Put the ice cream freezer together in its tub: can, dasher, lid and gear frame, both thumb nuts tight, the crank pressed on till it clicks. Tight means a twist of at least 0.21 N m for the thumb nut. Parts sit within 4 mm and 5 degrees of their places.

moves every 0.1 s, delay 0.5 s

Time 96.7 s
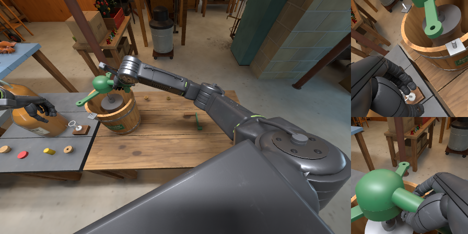C556 R428595358436575483487512598000t512539601i515550603m503536601r489544602l477544591e532583330 L377595316503597477500477403022t513479605i518444606m504443606r489443603l477441592e376538229

R504495499
hold
hold
R502498499502498502500
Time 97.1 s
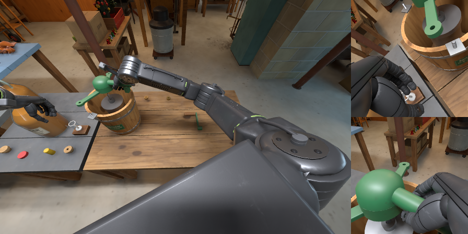C556 R428595358436575483487512598000t513538601i517550603m504536601r489544602l477544591e532583330 L377595316503597477500477403022t513479605i518444606m504443606r489443603l477441592e376538229

R502500499504496502500
R502502499505494503500
R503503499506492503500
R503504499507491503500
R502504498507491503500
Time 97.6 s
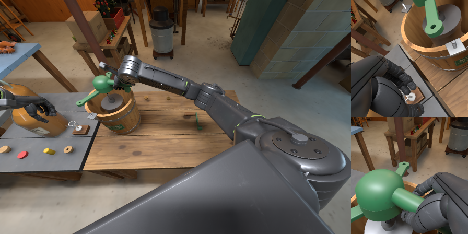C556 R429595358436575483487511598000t513539601i517550603m503536601r489544602l477544591e532583330 L377595316503597477500477403022t513479605i518444606m504443606r489443603l477441592e376538229

R502503498506492503500
R502502498505494502500
hold
R503498499502498502500
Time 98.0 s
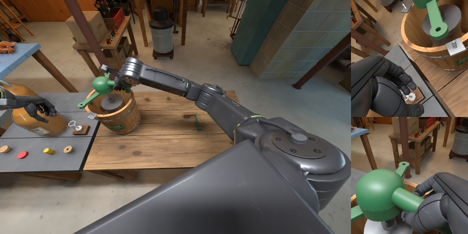C556 R429597358436575482480507598000t513539601i517550603m503536601r489544602l477544591e534584330 L377595316503597477500477403022t513479605i518444606m504443606r489443603l477441592e376538229

hold
hold
hold
hold
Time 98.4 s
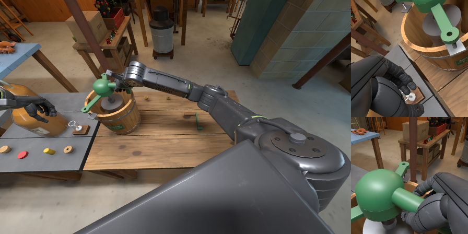C556 R428599357437575481472500596000t513538601i517550603m503536601r489544602l477544591e536585329 L377595316503597477500477403022t513479605i518444606m504443606r489443603l477441592e376538229

hold
R502497499
R501498499500500502500
R501500499
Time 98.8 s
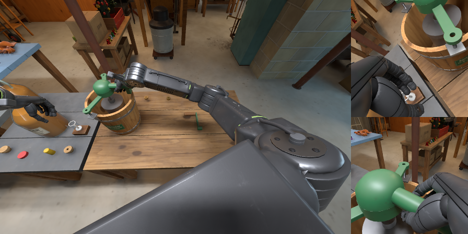C556 R429599357437575481471499596000t513538601i517550603m503536601r489544602l477544591e536585329 L377595316503597477500477403022t513479605i518444606m504443606r489443603l477441592e376538229

R502502499
R502503499
R503503499
R502503499
R502503499
R502503499
R503504499
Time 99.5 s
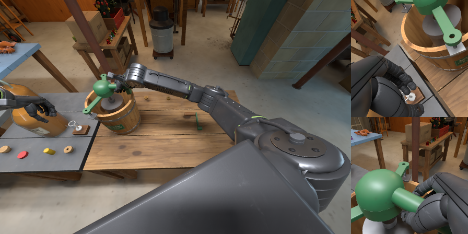C556 R428600357437575481471500596000t513538601i517550603m503536601r489544602l477544591e536586329 L377595316503597477500477403022t513479605i518444606m504443606r489443603l477441592e376538229

R503504499
R503504500
R502503500
R502503499e499499501
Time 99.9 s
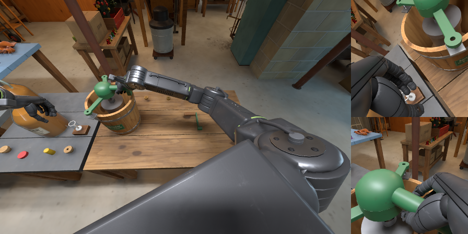C556 R428603357437575481471499596000t513538601i517550603m503536601r489544602l477544591e536587328 L377595316503597477500477403022t513479605i518444606m504443606r489443603l477441592e376538229

R502496499e498500500
Re498499501
hold
hold
